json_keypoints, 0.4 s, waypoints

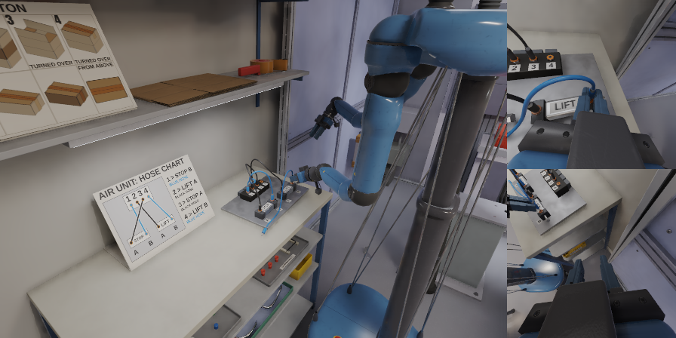R 572 -389 192, 26 59 -77, 91 -40 0, 32. L 496 -49 85, 81 -26 -53, -30 -95 0, 11. Base. Camera -152 1123 810, 54 -71 -45, -79 -61 0
{"right": {"points": [540.6, -459.5, 283.7, 547.8, -378.6, 191.5, 595.5, -399.7, 191.5]}, "left": {"points": [399.1, -18.5, 148.1, 491.4, -64.2, 84.6, 500.9, -34.5, 84.6]}, "base": [0.0, 0.0, 0.000]}

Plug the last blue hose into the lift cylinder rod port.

{"right": {"points": [540.5, -459.4, 283.7, 547.7, -378.6, 191.5, 595.4, -399.7, 191.6]}, "left": {"points": [398.9, -19.2, 138.2, 492.9, -59.8, 74.7, 499.1, -40.4, 74.8]}, "base": [0.1, 0.0, 0.000]}
